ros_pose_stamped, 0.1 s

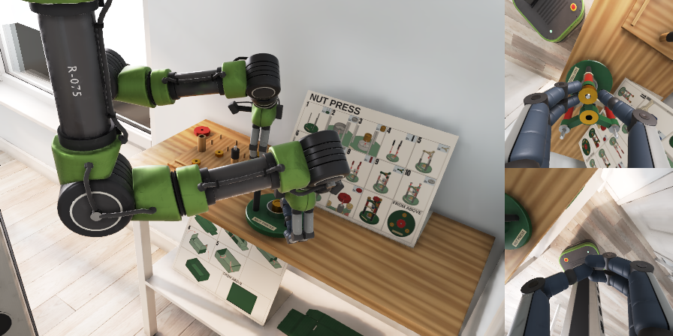R 422 -256 177, 0 0 -100, -28 -96 0, 0, tips 0 -4 128, 12 4 130, -12 5 130. L 515 9 198, -1 0 -100, 69 72 -1, 23, tips 0 21 145, 12 -19 146, -12 -19 147. Base. Camera -32 -770 770, 47 69 -55, 85 -52 7
right_pose: {position: {x: 0.4221, y: -0.2555, z: 0.1768}, orientation: {x: -0.990, y: 0.143, z: -0.002, w: 0.002}}
right_gripper: {position: 0.0000}
right_thumb: {thumb_x: 0.0000, thumb_y: -0.0042, thumb_z: 0.1281}
right_index: {index_x: 0.0115, index_y: 0.0038, index_z: 0.1304}
right_middle: {middle_x: -0.0115, middle_y: 0.0054, middle_z: 0.1304}
left_pose: {position: {x: 0.5148, y: 0.0092, z: 0.1981}, orientation: {x: -0.372, y: -0.928, z: 0.002, w: 0.002}}
left_gripper: {position: 0.0234}
left_thumb: {thumb_x: 0.0000, thumb_y: 0.0213, thumb_z: 0.1446}
left_index: {index_x: 0.0115, index_y: -0.0189, index_z: 0.1463}
left_middle: {middle_x: -0.0115, middle_y: -0.0194, middle_z: 0.1466}
base: {forward: 0.0000, left: 0.0000, turn_left: 0.000}

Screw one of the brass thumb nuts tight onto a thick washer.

right_pose: {position: {x: 0.4220, y: -0.2553, z: 0.1769}, orientation: {x: -0.990, y: 0.143, z: -0.001, w: 0.002}}
right_thumb: {thumb_x: 0.0000, thumb_y: -0.0038, thumb_z: 0.1281}
right_index: {index_x: 0.0115, index_y: 0.0036, index_z: 0.1296}
right_middle: {middle_x: -0.0115, middle_y: 0.0048, middle_z: 0.1301}
left_pose: {position: {x: 0.5141, y: 0.0090, z: 0.1986}, orientation: {x: -0.119, y: -0.993, z: -0.002, w: 0.002}}
left_gripper: {position: 0.0246}
left_thumb: {thumb_x: 0.0000, thumb_y: 0.0198, thumb_z: 0.1445}
left_index: {index_x: 0.0115, index_y: -0.0209, index_z: 0.1463}
left_middle: {middle_x: -0.0115, middle_y: -0.0214, middle_z: 0.1466}
base: {forward: -0.0001, left: 0.0001, turn_left: 0.000}
